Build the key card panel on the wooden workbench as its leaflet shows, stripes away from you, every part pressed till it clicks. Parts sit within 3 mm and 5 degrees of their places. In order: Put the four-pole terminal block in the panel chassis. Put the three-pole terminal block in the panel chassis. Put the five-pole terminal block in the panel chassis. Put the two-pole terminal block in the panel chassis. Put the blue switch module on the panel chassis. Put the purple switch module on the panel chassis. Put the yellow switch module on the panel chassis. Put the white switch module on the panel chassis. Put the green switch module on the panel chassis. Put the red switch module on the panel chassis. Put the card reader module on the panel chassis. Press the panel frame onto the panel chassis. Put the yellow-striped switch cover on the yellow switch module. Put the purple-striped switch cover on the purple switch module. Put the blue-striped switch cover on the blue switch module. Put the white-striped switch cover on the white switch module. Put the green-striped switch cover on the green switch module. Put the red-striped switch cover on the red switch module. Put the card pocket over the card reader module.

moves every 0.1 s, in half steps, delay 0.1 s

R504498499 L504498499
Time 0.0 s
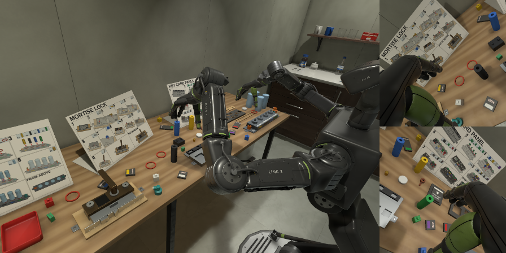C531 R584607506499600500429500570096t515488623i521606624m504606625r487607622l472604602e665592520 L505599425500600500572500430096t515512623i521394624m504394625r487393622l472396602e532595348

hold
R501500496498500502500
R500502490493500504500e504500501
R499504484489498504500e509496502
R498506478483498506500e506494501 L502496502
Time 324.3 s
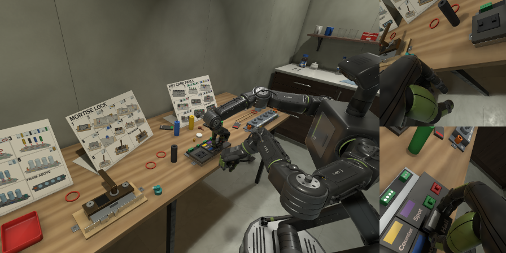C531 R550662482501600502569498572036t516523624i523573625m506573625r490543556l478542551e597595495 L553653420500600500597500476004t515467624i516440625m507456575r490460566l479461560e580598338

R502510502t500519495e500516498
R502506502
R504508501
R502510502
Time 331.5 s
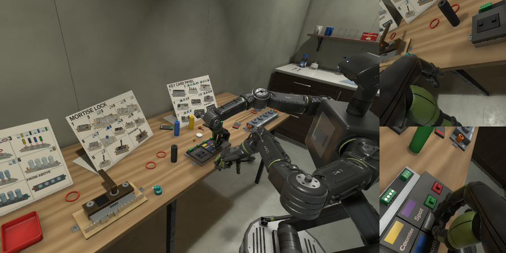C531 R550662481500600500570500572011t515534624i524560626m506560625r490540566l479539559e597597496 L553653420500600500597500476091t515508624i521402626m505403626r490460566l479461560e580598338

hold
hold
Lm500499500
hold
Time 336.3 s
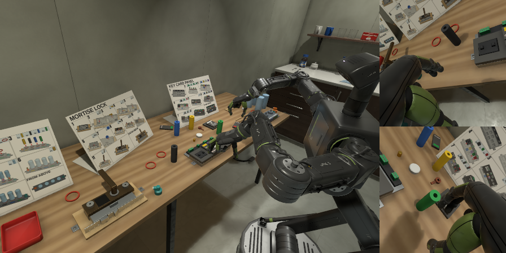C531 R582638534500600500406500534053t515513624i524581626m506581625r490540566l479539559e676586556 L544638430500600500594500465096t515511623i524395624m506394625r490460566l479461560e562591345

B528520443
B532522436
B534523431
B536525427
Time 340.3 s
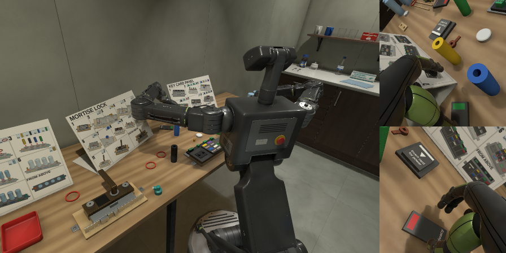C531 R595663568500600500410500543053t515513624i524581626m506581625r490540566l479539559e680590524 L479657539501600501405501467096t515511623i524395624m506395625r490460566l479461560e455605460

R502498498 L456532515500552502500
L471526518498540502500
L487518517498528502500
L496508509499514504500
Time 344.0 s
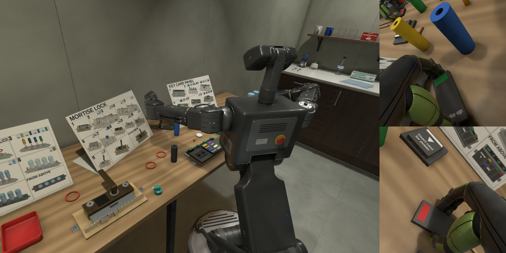C531 R595675568500600500410500544036t515523624i523574625m506574625r491541557l479541553e679595526 L473676544500600501400500501085t515503625i524404625m506403625r490460559l479460554e465614477

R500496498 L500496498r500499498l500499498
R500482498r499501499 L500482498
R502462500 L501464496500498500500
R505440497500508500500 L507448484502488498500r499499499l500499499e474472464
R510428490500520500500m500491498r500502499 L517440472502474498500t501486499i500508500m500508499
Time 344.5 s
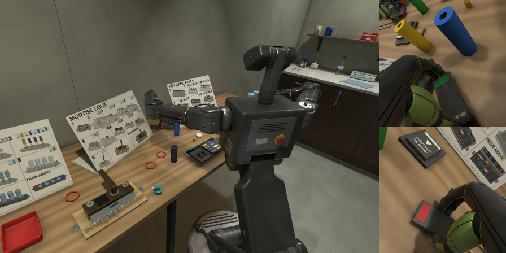C531 R596670568500600500411500545036t515523624i523574625m506574625r490541557l478541551e681592525 L473671543500600501400500499062t515489627i523412626m506412625r491459558l479460552e462611474

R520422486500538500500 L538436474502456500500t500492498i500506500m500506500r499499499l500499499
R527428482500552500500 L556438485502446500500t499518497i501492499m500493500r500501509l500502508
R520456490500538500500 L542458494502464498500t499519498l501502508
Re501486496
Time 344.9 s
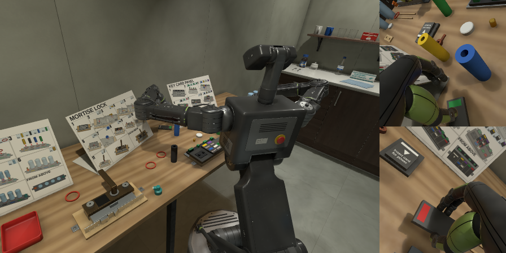C531 R600654565500600501427499569036t515523624i523574625m506574625r490543556l478541551e686586519 L481658539500600502405501467062t515490626i523413626m506413625r490460562l478460556e455606459

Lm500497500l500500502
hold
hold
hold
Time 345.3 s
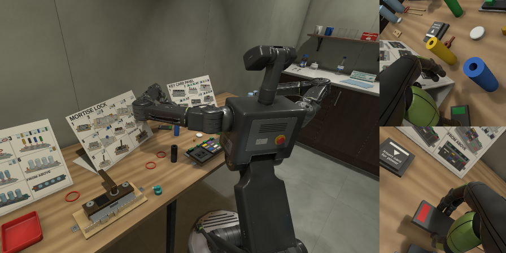C531 R600654566500600500429500570036t515523624i523574625m506574625r490543556l478541551e686585519 L482658540501600502406501465077t515499624i524407625m506407625r490459566l478461560e455606460

L500480498t500508500i500492500m500492500
L494464501500504500500t500512499i500488499m500487500
L477460507498520502500
L460468512498538502500
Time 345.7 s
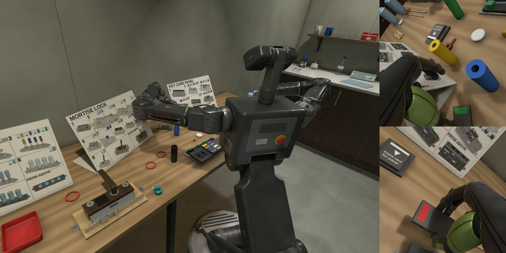C531 R600654565500600500429500570036t515523624i523574625m506574625r490543556l478541551e686584519 L480653540501600502405501469096t515508624i524397625m506397625r490459566l478461560e456604462

L452492516498544500500
L454520515496542503500
L471544508496528503500
L490554500
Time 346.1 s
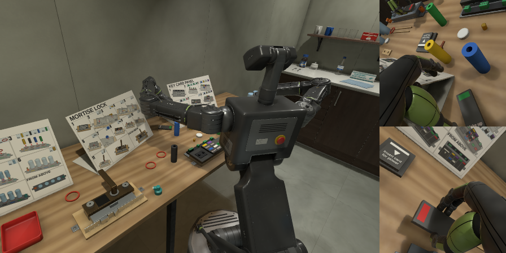C531 R600654566500600500429500570036t515523624i523574625m506574625r490543556l478541551e686585519 L471654543500600500400500498096t515511623i524396624m506395625r490459566l478461560e463606476

L499548496
L502532498
L500516498
L500504498
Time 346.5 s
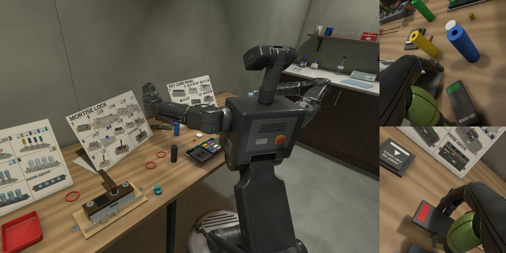C531 R600654565500600500429500570036t515523624i523574625m506574625r490543556l478541551e686585519 L470663543500600500400500500096t515511623i524396624m506395625r490459566l478461560e464609476

hold
L502498498
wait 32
L500500498
L502510500
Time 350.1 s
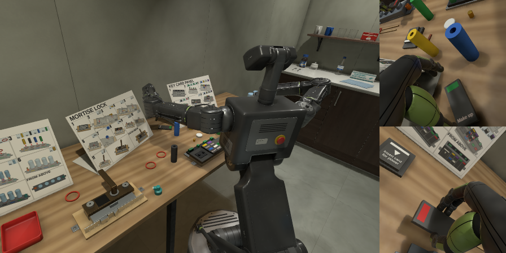C531 R600654566500600500429500570036t515523624i523574625m506574625r490543556l478541551e686585519 L470664543500600500400500500096t515511623i524396624m506395625r490459566l478461560e464609476

L504522499502502500500e504504509
L504530501
L504534501
L504534499
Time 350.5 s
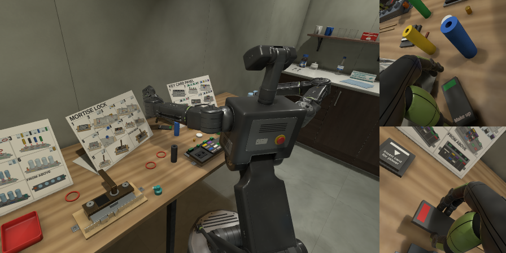C531 R600654566500600500429500570036t515523624i523574625m506574625r490543556l478541551e686584519 L470669544500600500400500501096t515511623i524396624m506395625r490459566l478461560e465612478

L502528498
L502522498
L502514498
hold
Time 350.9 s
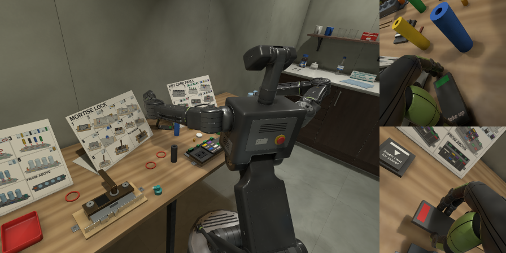C531 R600654566500600500429500570036t515523624i523574625m506574625r490543556l478541551e686584519 L470676544500600500400500501096t515511623i524396624m506395625r490459566l478461560e466614478

hold
Lt500492501i500507501m500507500
Li500508501m500513500
Lt500493501i500507501
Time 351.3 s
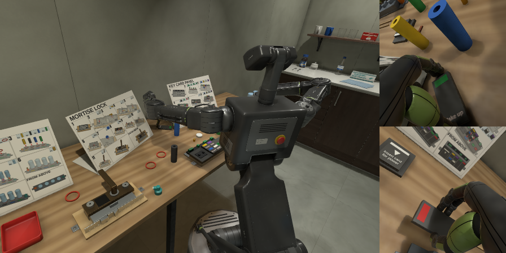C531 R600654566500600500429500570036t515523624i523574625m506574625r490543556l478541551e686584519 L470676544500600501400500501089t515505624i524402625m506400625r490459566l478461560e466614478

L500500498m500506501
Lt500494501m500502501
Lt501485502i499505501m500506501r500500498l501500498
Lt501477501i499510501m500511500r500500497
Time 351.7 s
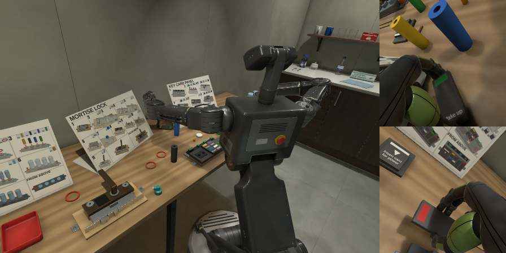C531 R600654566500600500429500570036t515523624i523574625m506574625r490543556l478541551e686584519 L470676544501600501400501501086t515503625i524403626m506402625r490459565l479461559e466614478

Lt501476501i499512501m500513500l501500497
Lt500478501r500500497
Lr500500497l501500498
Ll501500498
Lr500500497l500500498
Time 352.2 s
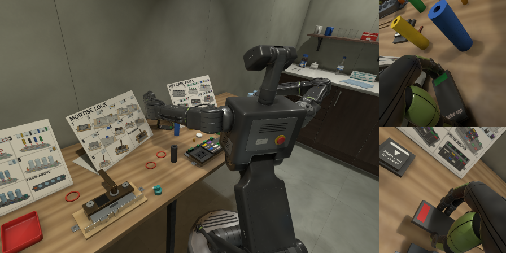C531 R600654566500600500429500570036t515523624i523574625m506574625r490543556l478541551e686584519 L470676544501600501400500501084t515502625i524403625m506403625r490460561l479461555e466614478

hold
R500496498500502500500 L500498498r500499497l500500498
R492486491500512500500 L500484498
R483474485500522500500 L500466498
R472458475500534500500 L499444494t501477501r500499498l500499499
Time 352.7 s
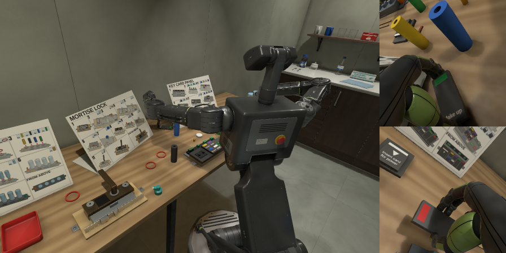C531 R599653565500600500434500575036t515523624i523574625m506574625r490543556l478541551e685583520 L470674544500600500400500501084t515502625i524403625m506403625r490459558l479461553e465613478

R465448468500544500500 L495428487
R465446470502548500500 L490420469500498500500e473462467
R470452473500544498500 L483416455498496500500r499499499l500499499
R477464478500532498500e454462515 L481414447498496500500
